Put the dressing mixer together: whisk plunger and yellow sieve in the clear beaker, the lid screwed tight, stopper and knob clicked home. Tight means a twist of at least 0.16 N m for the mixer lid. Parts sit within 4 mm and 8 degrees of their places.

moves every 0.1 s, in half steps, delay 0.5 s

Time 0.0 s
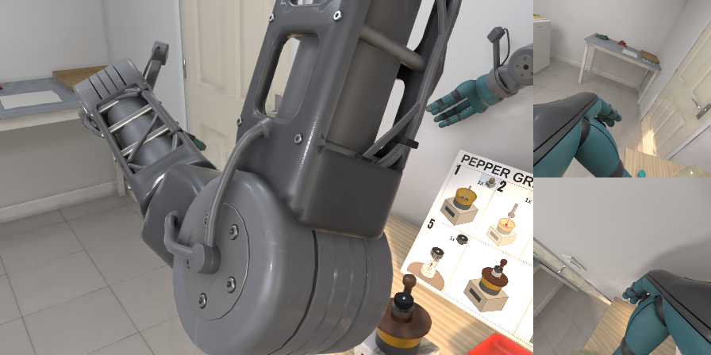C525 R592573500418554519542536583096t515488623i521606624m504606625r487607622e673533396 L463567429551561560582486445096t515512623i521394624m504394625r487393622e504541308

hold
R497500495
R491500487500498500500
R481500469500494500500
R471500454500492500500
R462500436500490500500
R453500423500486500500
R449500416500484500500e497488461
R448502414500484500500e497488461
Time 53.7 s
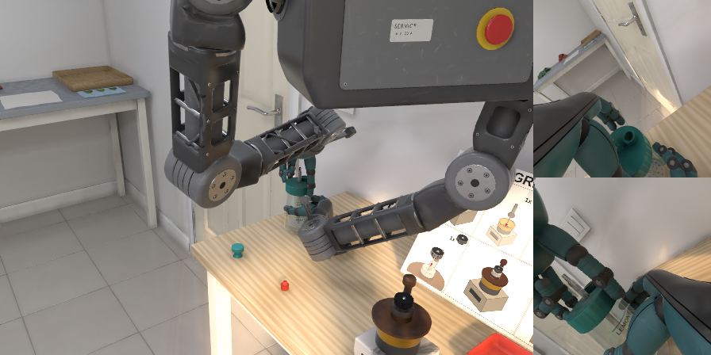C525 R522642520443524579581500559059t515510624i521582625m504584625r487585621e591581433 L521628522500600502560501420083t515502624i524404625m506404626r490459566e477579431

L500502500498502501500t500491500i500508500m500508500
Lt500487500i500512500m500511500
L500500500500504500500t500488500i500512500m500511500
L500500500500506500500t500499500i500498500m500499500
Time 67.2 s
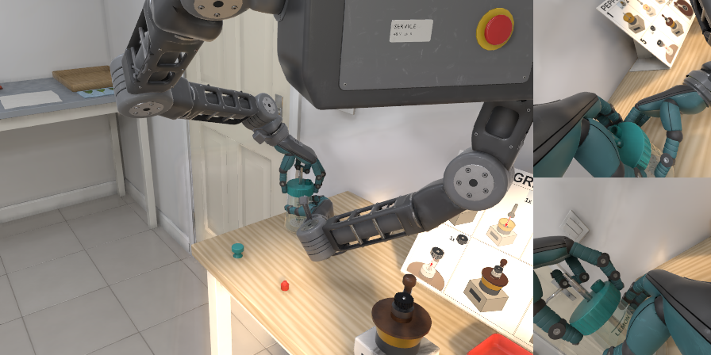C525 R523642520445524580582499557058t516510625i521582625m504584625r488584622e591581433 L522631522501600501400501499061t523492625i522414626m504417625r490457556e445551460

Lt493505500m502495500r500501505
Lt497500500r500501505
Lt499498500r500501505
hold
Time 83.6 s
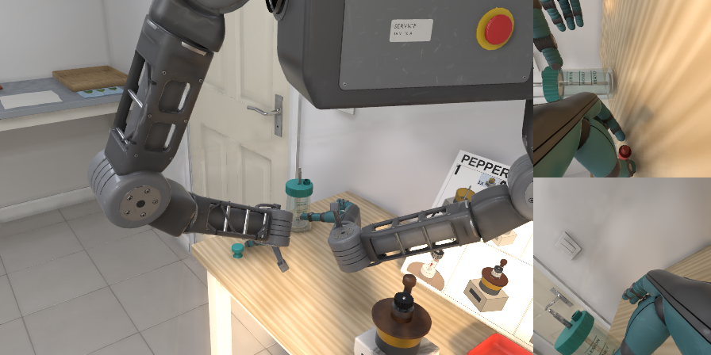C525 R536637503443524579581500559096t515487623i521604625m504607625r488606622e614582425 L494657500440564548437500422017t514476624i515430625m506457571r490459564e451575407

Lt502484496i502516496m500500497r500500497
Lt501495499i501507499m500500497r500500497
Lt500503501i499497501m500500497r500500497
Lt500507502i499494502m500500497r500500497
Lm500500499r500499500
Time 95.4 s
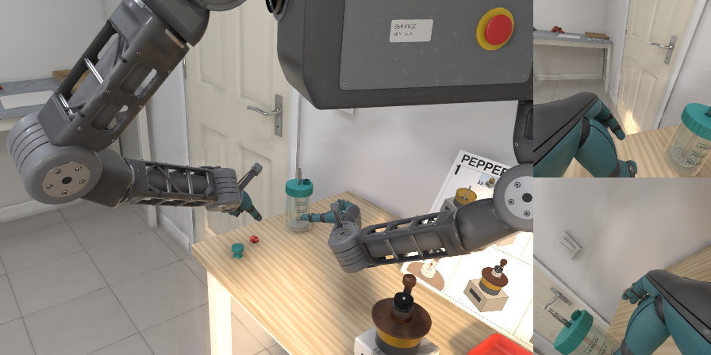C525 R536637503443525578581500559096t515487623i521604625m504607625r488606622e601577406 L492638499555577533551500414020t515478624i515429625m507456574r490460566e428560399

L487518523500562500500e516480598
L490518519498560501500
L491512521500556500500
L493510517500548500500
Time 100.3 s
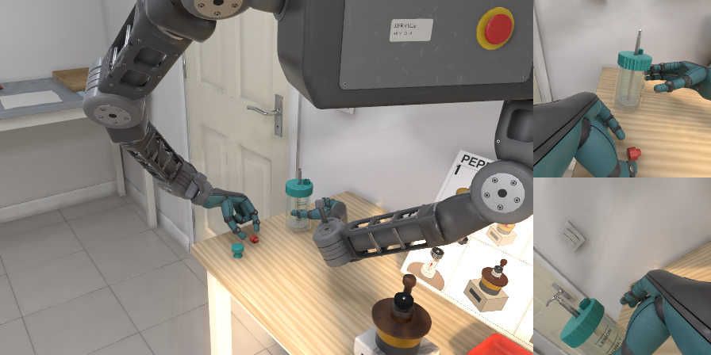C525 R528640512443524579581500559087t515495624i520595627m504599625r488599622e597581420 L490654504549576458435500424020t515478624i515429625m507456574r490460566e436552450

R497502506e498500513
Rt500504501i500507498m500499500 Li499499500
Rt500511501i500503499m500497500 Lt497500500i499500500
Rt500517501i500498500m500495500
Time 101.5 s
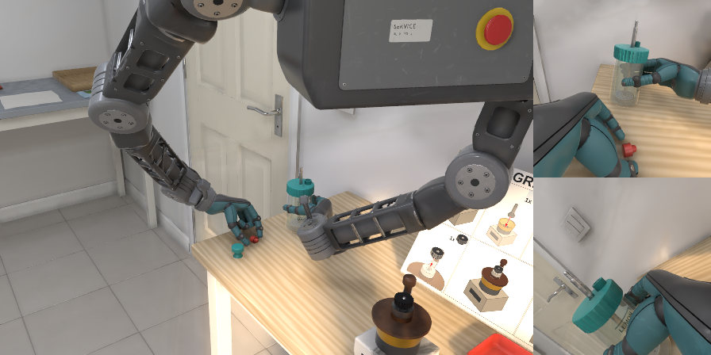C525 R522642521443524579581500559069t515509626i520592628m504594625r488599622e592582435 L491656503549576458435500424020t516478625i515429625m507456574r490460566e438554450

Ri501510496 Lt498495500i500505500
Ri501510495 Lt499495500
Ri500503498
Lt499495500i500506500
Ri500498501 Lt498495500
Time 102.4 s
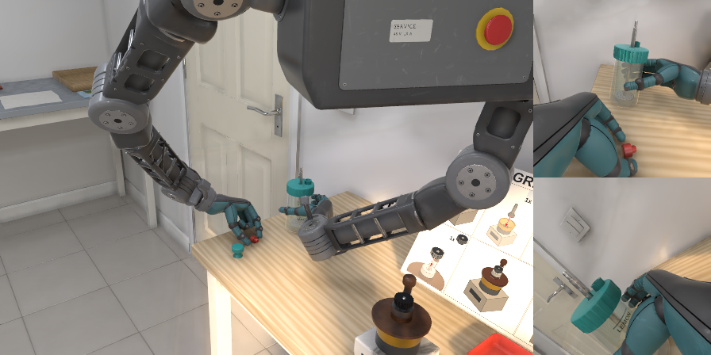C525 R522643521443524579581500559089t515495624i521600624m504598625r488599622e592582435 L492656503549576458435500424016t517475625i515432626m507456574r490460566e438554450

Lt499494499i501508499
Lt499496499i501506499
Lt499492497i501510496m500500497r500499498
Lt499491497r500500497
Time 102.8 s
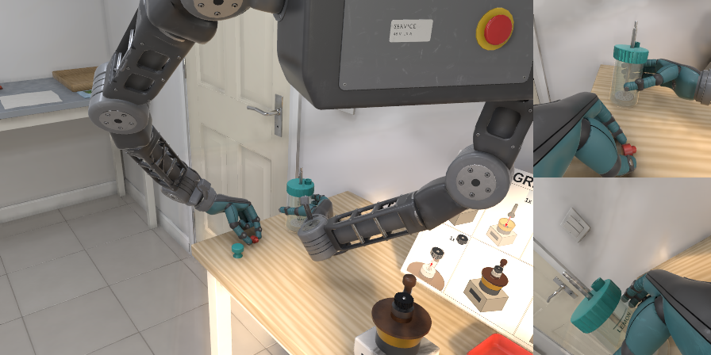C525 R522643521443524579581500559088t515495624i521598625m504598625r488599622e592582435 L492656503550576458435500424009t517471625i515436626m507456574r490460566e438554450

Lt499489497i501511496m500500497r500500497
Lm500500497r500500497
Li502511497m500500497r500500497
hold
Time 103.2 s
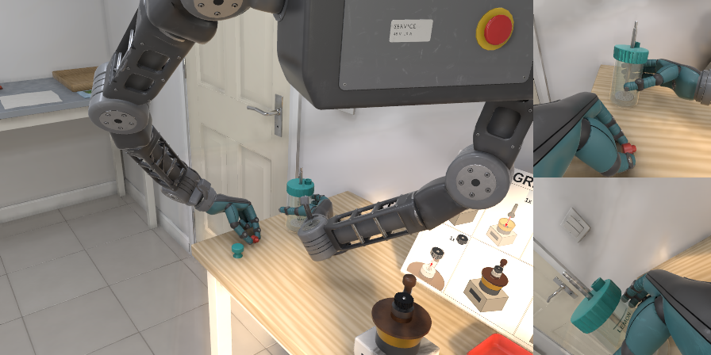C525 R522643521443524579581500559088t515495624i521598625m504598625r488599622e592582435 L492656503550576458435501424005t516469625i516440627m507456574r490460566e438554450

Lm500500497r500499497
Le502488517
Lm500500497r500499497e503480528
L503506496e505478531
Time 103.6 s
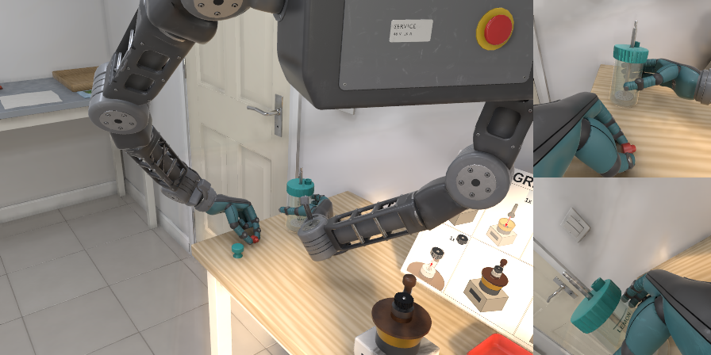C525 R522643521443524579581500559088t515495624i521598625m504598625r488599622e592582435 L492656503549576458435500424005t516468624i516440626m507456570r490460562e438554450

Lm500500497r500499498e508482528
Le510482527
R502500499 L502506495e512482527
Le515484528
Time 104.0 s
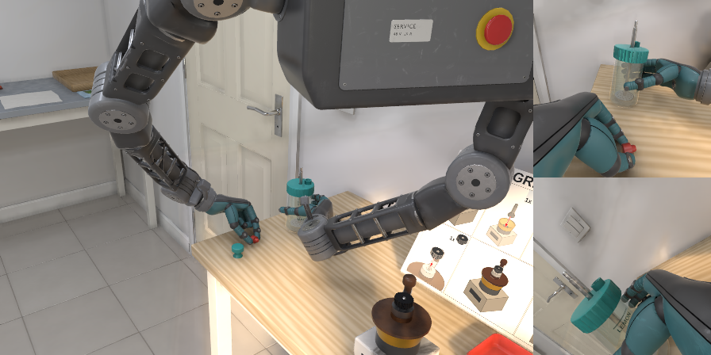C525 R522643521443524579581500559088t515495624i521598625m504598625r488599622e592582435 L492656503549576458435500424004t517468624i516440626m507456567r490459559e438553451

Le517484527
Le518486526
Le518486526
Le521488527
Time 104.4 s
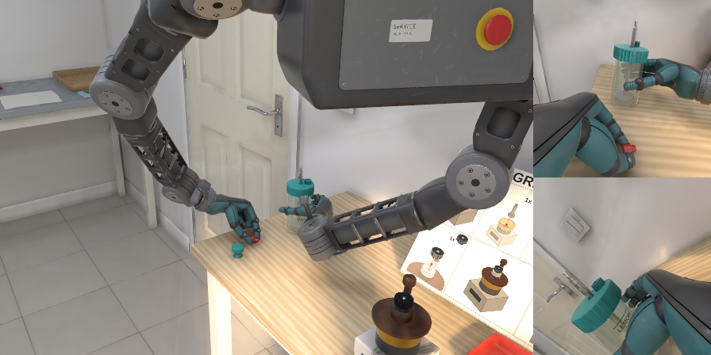C525 R522643521443524579581500559088t515495624i521598625m504598625r488599622e592582435 L492656503549576458435500424005t517468624i516441626m507456564r490458556e439549457

Rt500506500i500494500m500495500r500496500 Le522490525
L502504495
Rt500505500i500494500m500495500r500496500e502498508 L502498495
R499500498500502500500t500505500i500494500m500495500r500496500 L502488495500500504500e480482497
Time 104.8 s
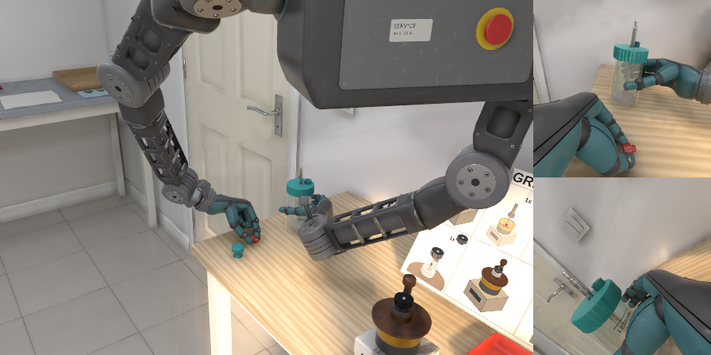C525 R522643521443524579581500559088t515495624i521598625m504598625r488599622e592581435 L492656503549576458435500424005t517468624i516441626m507456563r490458556e442545463

Rt500505500i500494500m500495500r500496500e501500511 L501476497503498510500t501491498i501510497m500499500r500499500e464466496
R498500501500502500500t500505500i500494500m500495500r500496500 L500460500508496516500t501494499i500507498m500500501r500500501e448442496
R501500502500502500500t500505500i500494500m500495500r500496500e504500512 L505448502512492523500t502494499m500500503r500500502e443426494
R500500500t500505500i500499500m500495500r500496500e503500510 L512442501516490535500r500501503e440420489
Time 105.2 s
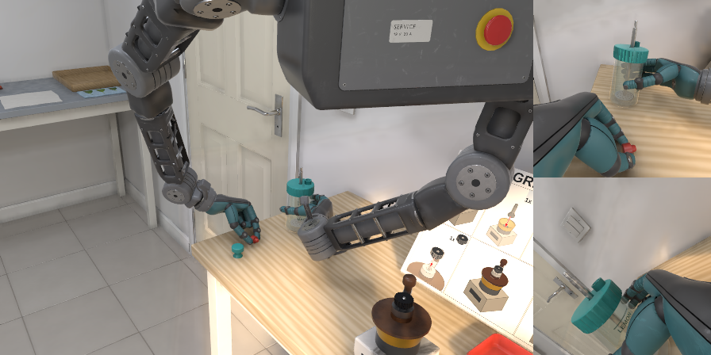C525 R522643521443524579581500559081t515499624i521595625m504595625r488597622e592582435 L491656503549576459435500424005t517468624i516441626m507456563r490458556e445542467

Rt500504500m500495500r500496500 L512440498519488544500t501492498
Rt500504500m499500500r500496500 L517440498523486547500t500491498i501508498
Rt500505500i500495500m500498499r500492500 L519442497524486550500t500490497i501509497r500500499
Rt500512499i500491500m500496499 L522444499523486551500t501490497i502511497m500500499
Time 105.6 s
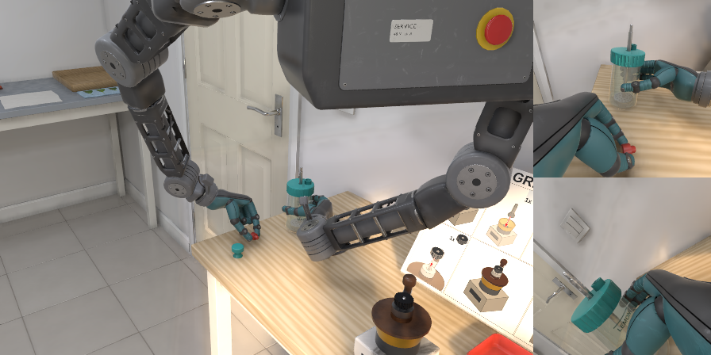C525 R522643521444524579582500558067t515505624i521587625m504588625r488592622e592582437 L492652502545581461436498423005t516468625i515440626m507455563r490457556e438535467

Rt501517498i500489499m500493499r500498500 L525444505524484553500t501490497m500500498r500499498e493516486
Ri500491500 L528448506524484553500r500499498e511534499
Rt501519498i500490499m500494499r500498499 L529452503523484551500m500500498
L534454509524486553500
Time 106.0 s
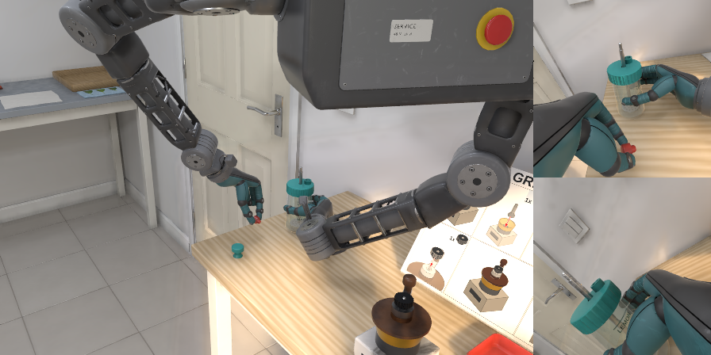C525 R522643521445524580582500557062t515509624i521586625m504586626r488587622e593582438 L493642503526593474443492418005t516468625i515440626m507455566r490458559e427521463

L537458510524484553500
L542460512524484553500
L544462515524484550500e615524568
L553462519523486547500
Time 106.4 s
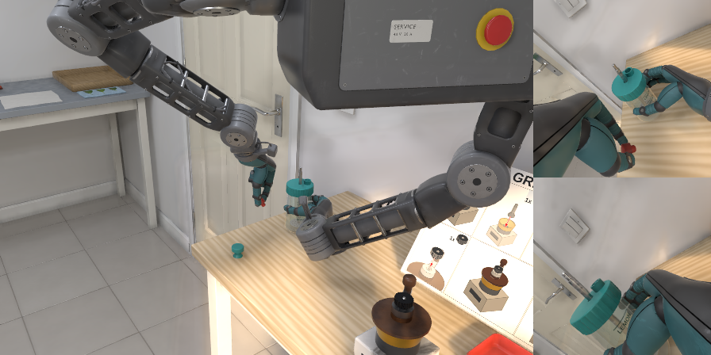C525 R522643521444524580582500557059t515510624i521583625m504585625r488586622e593582438 L497629504488599493458488410005t516468625i516440626m507455564r490457557e425523460

L560462523518488543500
L567464528513490534500
L572472534510492524500t501491498i501509497
L567490537507496514500t501494499i500507498m499500501r500500501e590508516
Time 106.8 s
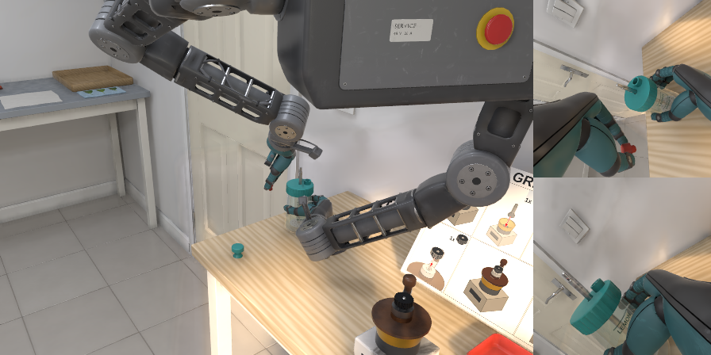C525 R522643521445524580582500557059t515510624i521583625m504584625r488585621e593581438 L503619507453588506472492404005t516468625i516440626m507455563r490457556e440528471

L558508537i500506498m499500503r500501502e572510507
L541526535501500502500r500501503e549526494
L527538529t501493498m500501503e531544481
L512542519e515548476
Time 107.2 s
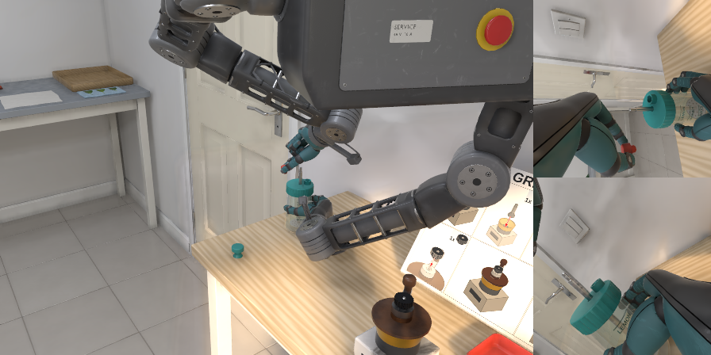C525 R522643521445524580582500557059t515510624i521583625m504584625r488585621e593582438 L514610512429570512482498402005t516468625i516440626m507455563r490457556e463532481

L501536511t501492498i501508498m500500501e504542478
L497526504t501491497i502509497m500499499r500500499e495532482
L498514501t500494498i501507498e496522488
L498506501m500500501r500500501e499512494
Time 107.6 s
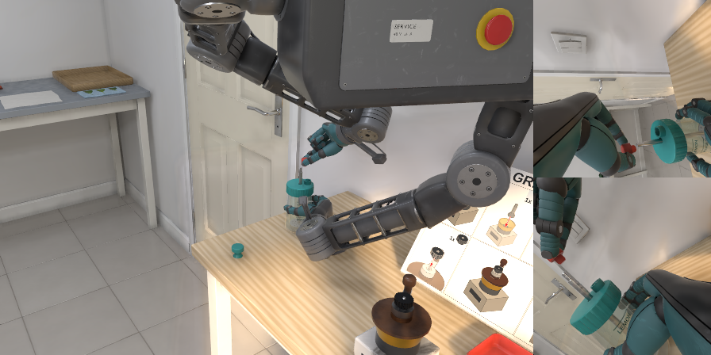C525 R522643521445524580582500557059t515510624i521583625m504584625r488585621e593582438 L526610520424564512484500401005t517468625i515440626m506456565r490458558e478535482

hold
hold
hold
hold
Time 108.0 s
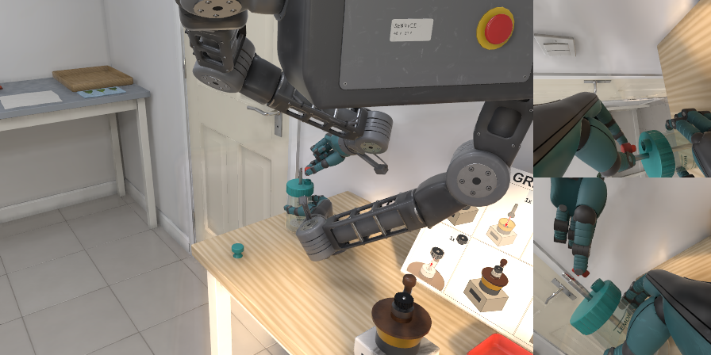C525 R522643521445524580582500557059t515510624i521583625m504584625r488585621e593581438 L527618522424564512484500401005t517468625i516440626m506456567r490458559e480544478

hold
hold
R498500501
hold
hold
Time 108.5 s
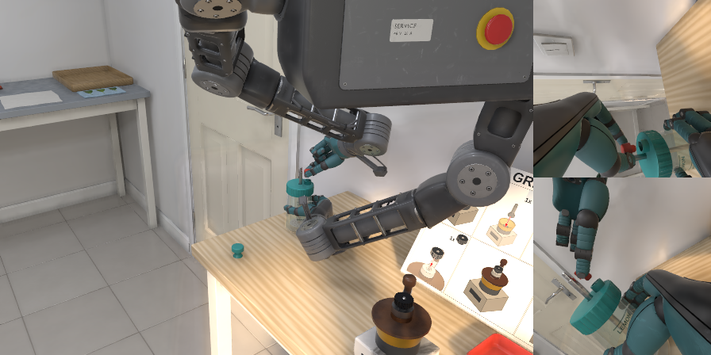C525 R522643521445524580582500557059t515510624i521583625m504584625r488585621e593582438 L527618522425565512484500401005t517468625i515440626m506456567r490458560e479545477

L503506501500500504500
L503510501499500507500e513516491
L504514500e510522485
L500516500499500503500e506522486
L500514500e502518487
L500510500e501516488
L498506501
hold
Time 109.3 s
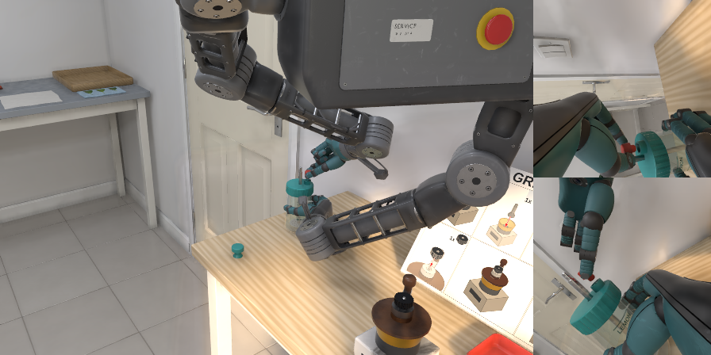C525 R522643521445524580582500557059t515510624i521583625m504584625r488585621e592582438 L528620522423562512484499401005t517468625i515440626m506456567r490458560e481546477

hold
hold
Lt500497499i500503499
L500500500500502500500t500501500i500501500e496510493
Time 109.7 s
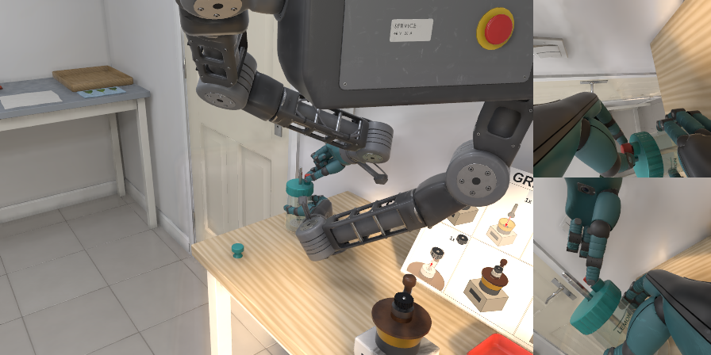C525 R522643521445524580582500557059t515510624i521583625m504584625r488585621e592581438 L527622522422562512484499401005t517468624i515440626m506456567r490458560e482550474

Lt500502500i500498500e493514490
L499500498500504500500t500504500i499496500
L500496500t500510500i500488499m500500502r500501502
Rt499518498i499490500m501494500 L500492500t499508500r500501504
L500482500501498502500t499504500i500493500m500500502r500501504
L500476496500496500500m500500502r500501503
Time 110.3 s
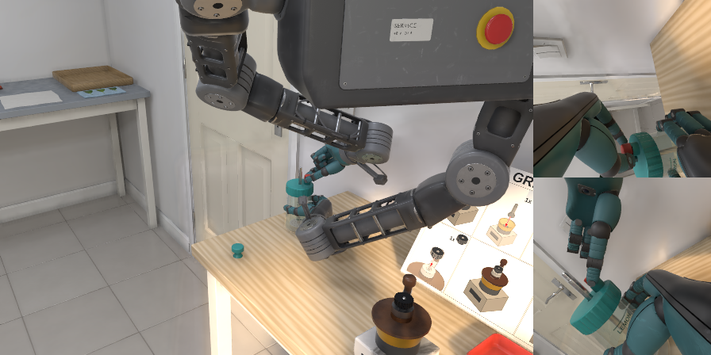C525 R522643521445524580582500557059t515510624i521583625m504584625r488585621e592581438 L527622523422562512483499401006t516469625i515440626m506456568r490458560e481551473

L500478482500496500500m500501504
L499488469r500500501
L499496464m500500502r500500501
L500498470m500499501
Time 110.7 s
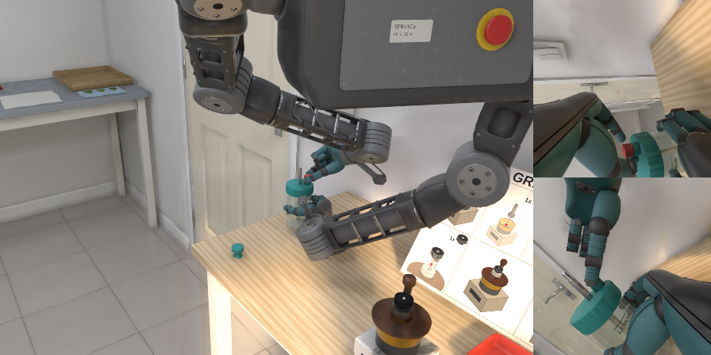C525 R522643521445524580582500557059t515510624i521583625m504584625r488585621e593582438 L527622522423562514482499402017t516476625i515432626m506456569r490459561e480552472

L501498484
Lm500500501
hold
hold
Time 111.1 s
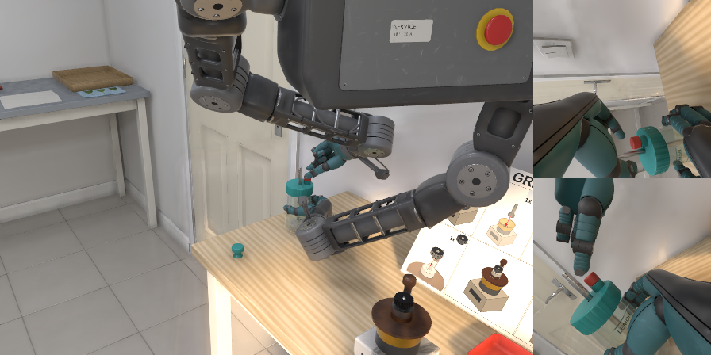C525 R522643521445524580582500557059t515510624i521583626m505584625r488585621e593582438 L527618519422562512484499401020t515478625i515428626m506457573r490460565e478552473

L499504498
L499510498
L501514497
L501516497
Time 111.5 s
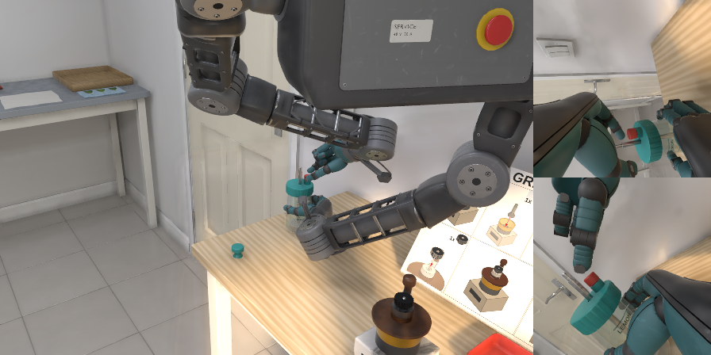C525 R522643521445524580582500557059t515510624i521583626m505584625r488585621e593582438 L528617515422562512484499401020t515478625i515428626m506457574r490460566e477552472

L502516495
L501520493i501501500
R500500500t501518498i499490499 L500524491
L499526489
L499524489495500498500i502501500
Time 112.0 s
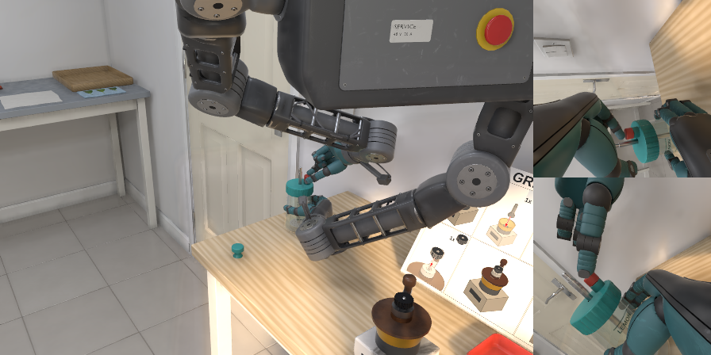C525 R522643521445524580582500557059t515510624i521583626m505584625r488585621e593582438 L527619515422561512484499401020t515478625i515428626m506457574r490460566e478553471

L499520489
L499514494i502502500
L498506496i503503500
L497498499i503504500
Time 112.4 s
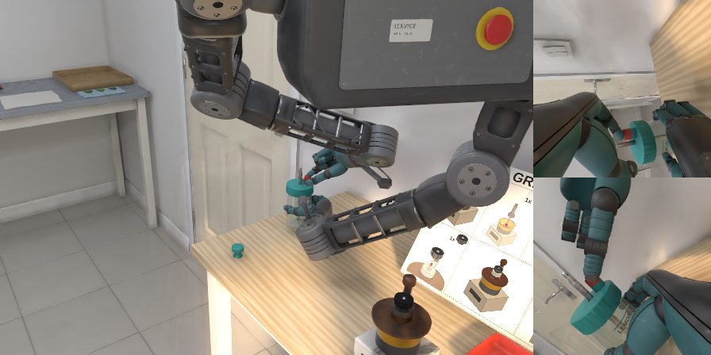C525 R522643521445524580582500557059t515510624i521583625m505584625r488585621e593582438 L528620515422561513484501401020t515478625i514428625m506457574r490460566e479554470

L496490502
L498486501i502504500
L499486503
L500492500i499499500
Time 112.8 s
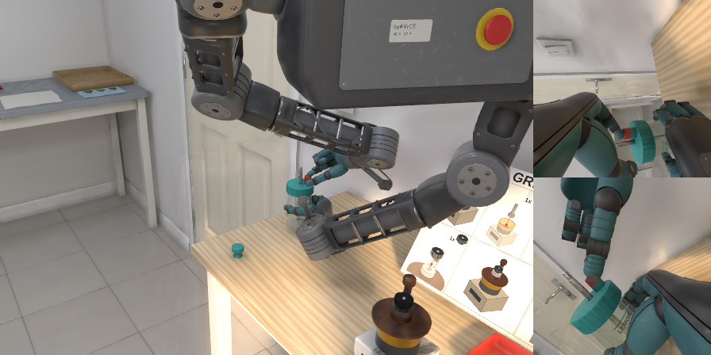C525 R522643521445524580582500557059t515510624i520583625m505584625r488585621e593582438 L528620514422561514485502401021t515478625i514427625m506457574r490460566e479554470

hold
L500500500i499498500
Li499499500
hold
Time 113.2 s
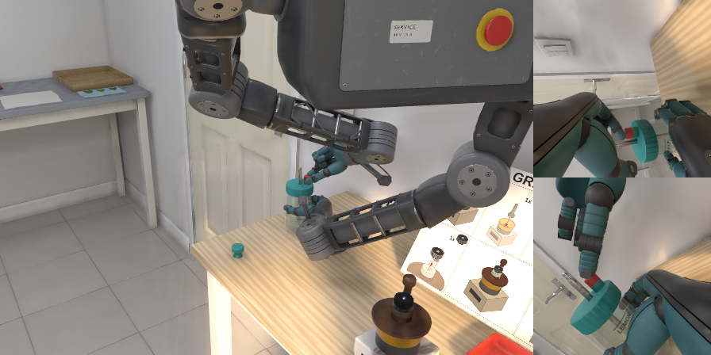C525 R522643521445524580582500557059t515510624i520583625m505584625r488585621e593582438 L527618515422561512484500401019t515478625i517430625m506457574r490460566e478553471

hold
L502496499t500505500i500494500
L505492497
L508486498499500498500i500496500
L507482496497502495500
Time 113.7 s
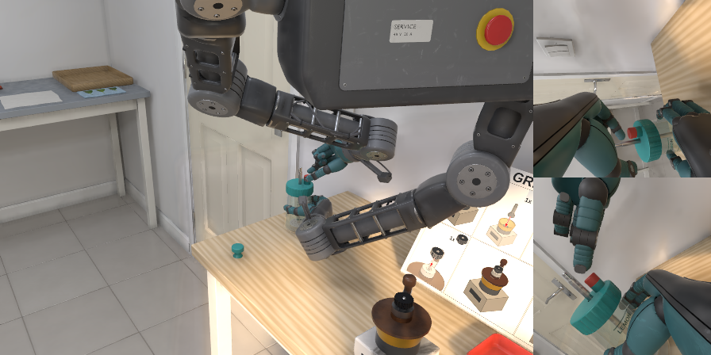C525 R522643521445524580582500557059t515510624i520583625m505584625r488585621e593582438 L527617515422562512484499401020t515478625i515429625m506457574r490460566e477553471

L495480491493504490500
L479482486489508483500
L459484483484510474500e408480492
L440486480480512467500e379474480
L424486477477514460500e357466460
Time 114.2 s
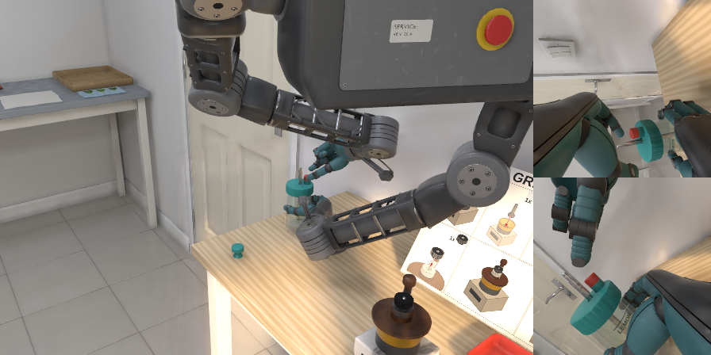C525 R522643521445524580582500557059t515510624i520583625m505584625r488585621e593582438 L528616514422562512484499401027t515482625i515423625m506457574r490460566e478553472

L415486472473516458500e347458441
L411482472473518458500e349446424
L412482474473518458500e360440411
L412486474472516456500e378434402
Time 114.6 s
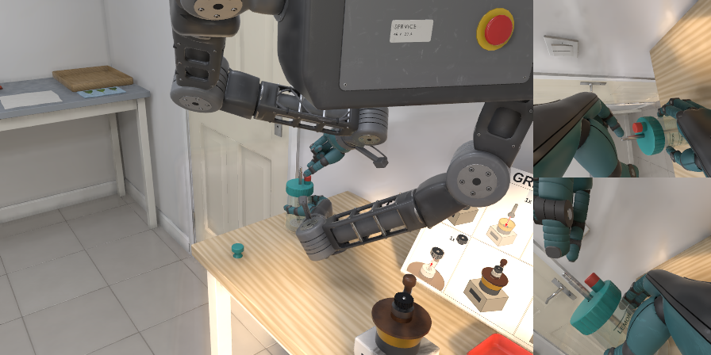C525 R522643521444524580582500557059t515510624i520583625m505584625r488585621e593582438 L525613512431571510479494403027t515483625i515423625m506457574r490460566e466550471

L414494475472516456500e397432399
L417508476472518456500e421438406
L423522478474518455500e445448423
L434538483475514457500e467468447
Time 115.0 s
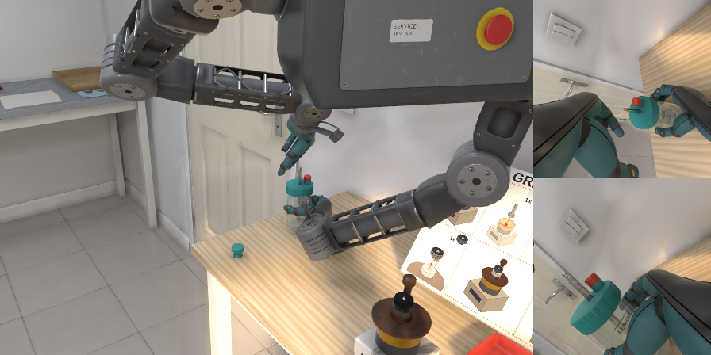C525 R522643521444524580582500557059t515510624i520583625m505584625r488585621e593582438 L510610506455589502465485408027t515483625i515423625m506457574r490460566e436542460

L445548491477512460500e487494466
L454560495476514463500e503528480
L462568497476514463500e517554489
L471576497477514460500e530576498
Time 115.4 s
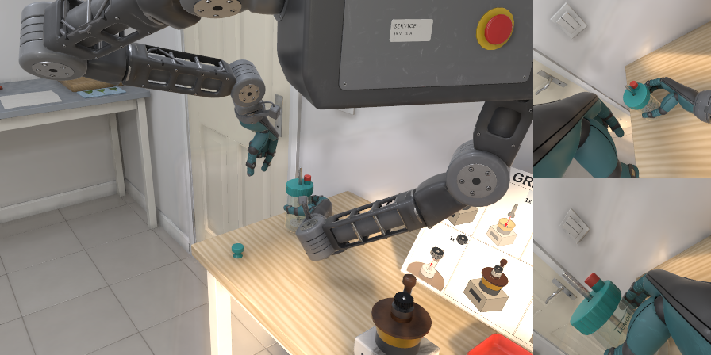C525 R522643521444524580582500557059t515510624i520583625m505584625r488585621e593582438 L493609500483598488448481417027t515483625i515423625m506457574r490460566e415528440

L478582498476516459500
L483584498476516459500
L490574503480514463500
L492564502483512468500
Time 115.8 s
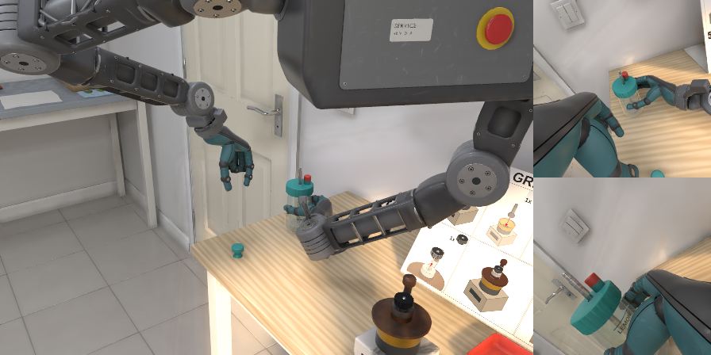C525 R522643521444524580582500557059t515510624i520583625m505584625r488585621e592581438 L482618496509595471435484426027t515483625i515423625m506457574r490460566e411527432

L495546503489508479500
L498530501492506489500
L496514500495502496500
hold
